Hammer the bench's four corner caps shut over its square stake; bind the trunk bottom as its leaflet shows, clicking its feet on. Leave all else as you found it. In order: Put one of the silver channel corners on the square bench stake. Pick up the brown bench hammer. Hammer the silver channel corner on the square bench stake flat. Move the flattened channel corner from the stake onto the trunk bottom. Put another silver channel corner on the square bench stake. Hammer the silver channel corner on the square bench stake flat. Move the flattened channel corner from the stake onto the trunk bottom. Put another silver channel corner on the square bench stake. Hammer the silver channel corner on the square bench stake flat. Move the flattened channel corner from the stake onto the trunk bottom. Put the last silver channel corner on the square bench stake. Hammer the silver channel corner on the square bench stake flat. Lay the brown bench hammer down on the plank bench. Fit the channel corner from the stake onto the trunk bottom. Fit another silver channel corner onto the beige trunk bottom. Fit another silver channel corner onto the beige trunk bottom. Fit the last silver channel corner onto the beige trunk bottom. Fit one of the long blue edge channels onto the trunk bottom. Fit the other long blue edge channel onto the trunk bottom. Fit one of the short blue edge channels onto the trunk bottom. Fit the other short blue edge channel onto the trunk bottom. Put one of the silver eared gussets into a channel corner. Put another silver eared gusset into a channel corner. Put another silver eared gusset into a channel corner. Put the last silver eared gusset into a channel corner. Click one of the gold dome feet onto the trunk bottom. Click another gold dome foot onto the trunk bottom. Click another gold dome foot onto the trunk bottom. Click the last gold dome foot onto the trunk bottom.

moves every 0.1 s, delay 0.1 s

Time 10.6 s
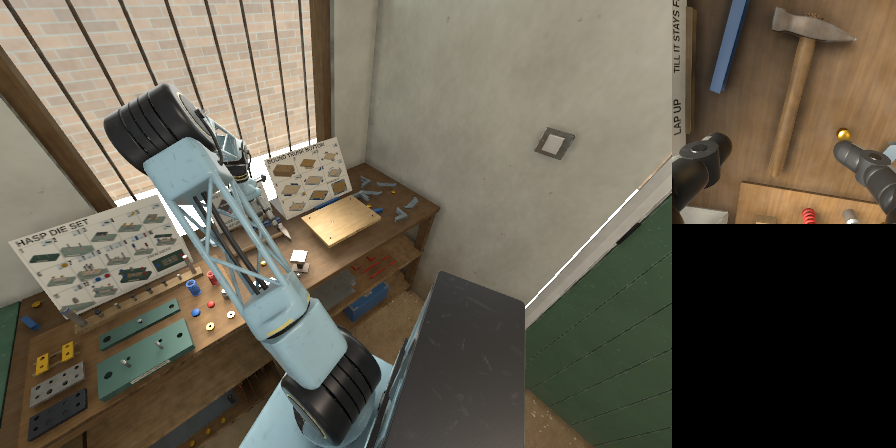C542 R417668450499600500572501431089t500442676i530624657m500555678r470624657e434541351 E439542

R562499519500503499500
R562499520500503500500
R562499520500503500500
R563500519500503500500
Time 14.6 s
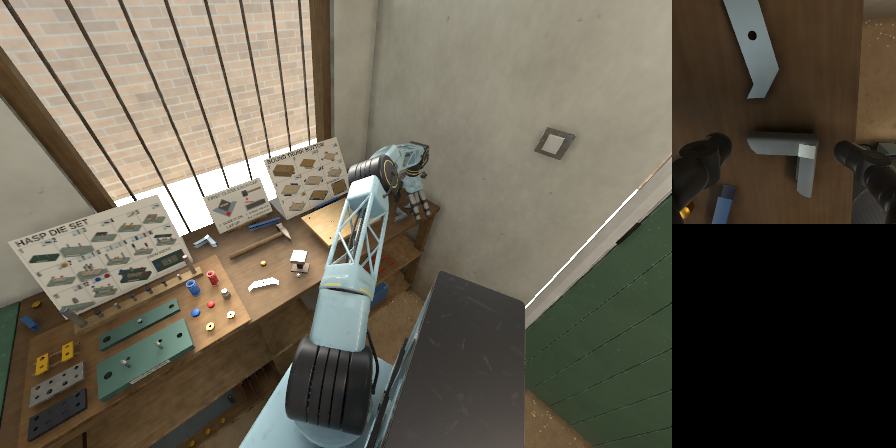C542 R583698505500600500551500414089t500442676i530624657m500555678r470624657e527599409 E439542

R497516499
R499514499
R500510499
hold
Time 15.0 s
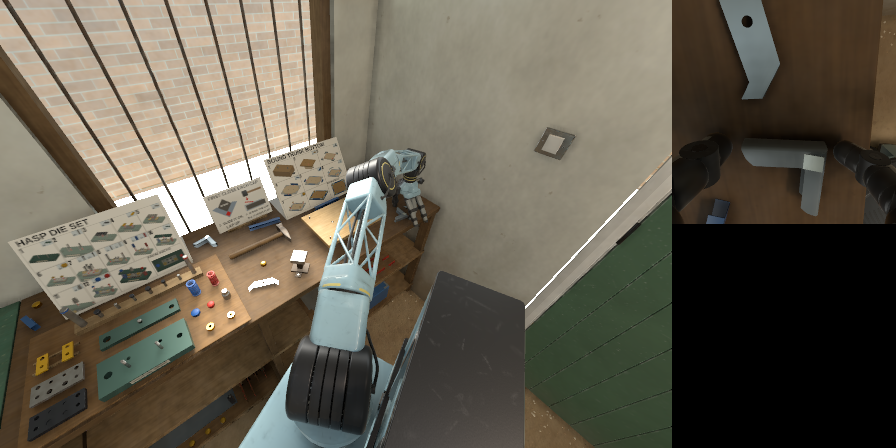C542 R582703505500600500551500414089t500442676i530624657m500555678r470624657e526601409 E439542

R500500500t500503500m500496500
Rt500506500m500493500
Rt500509500m500489500
Rt500511500m500495500
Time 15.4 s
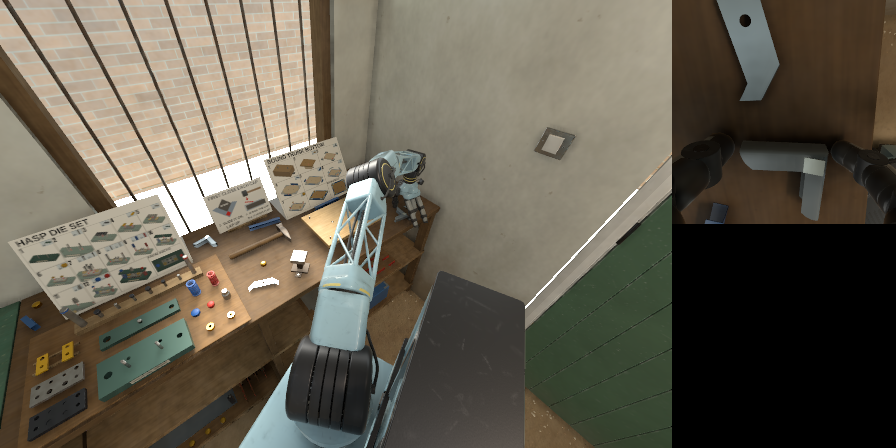C542 R582704505500600500551500414080t500446676i530624657m500549678r470624657e526601409 E439542

Rt500504500m500495500
Rt500500499m500499500
Rt500501500i500499501m500494500r500499501
Rt500505499i500494505m500490499r500494505
Rt500508499i500493506m500487498r500493506
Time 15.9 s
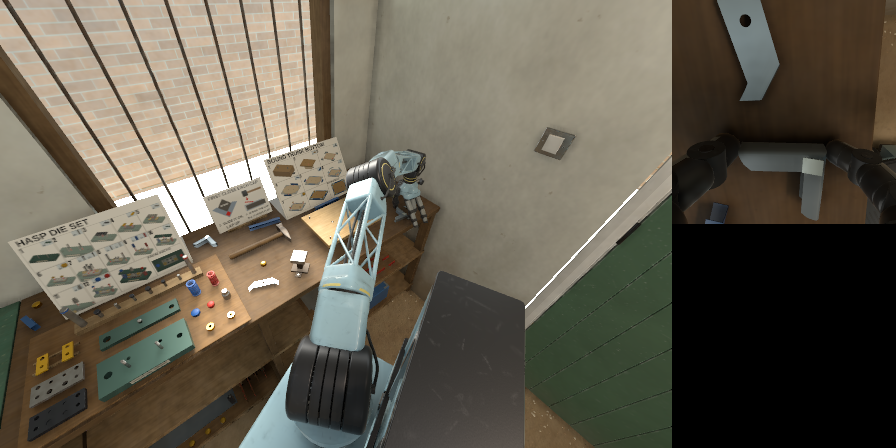C542 R582704505500600500551500414073t500450676i530623658m500546678r470623658e526601409 E439542

Ri500492506r500492506
R500497500t500509499i500492506m500487498r500492506
R500492500i500492506r500492506
R500487500i500492505r500492505
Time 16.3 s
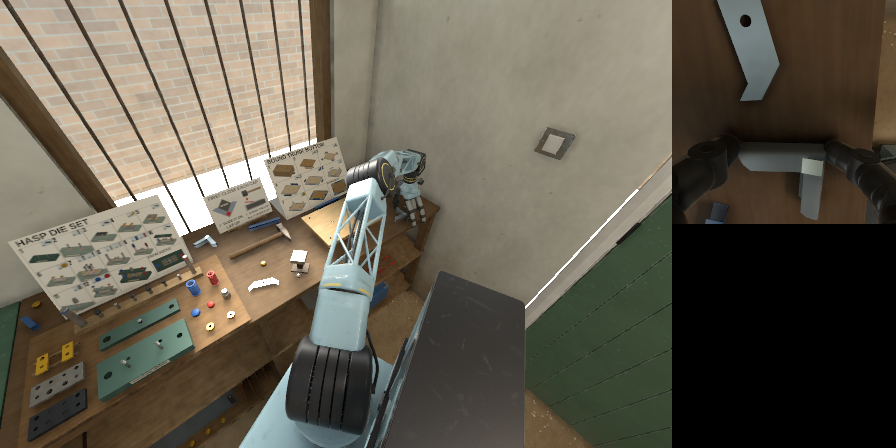C542 R582703505500600500551500414071t500450676i530614665m500545678r470614665e526601409 E439542

R499485500i500492505r500492505
R499480499i500492505r500492505
R499470499i500492505r500492505
R495458495500501500500i500492504r500492504
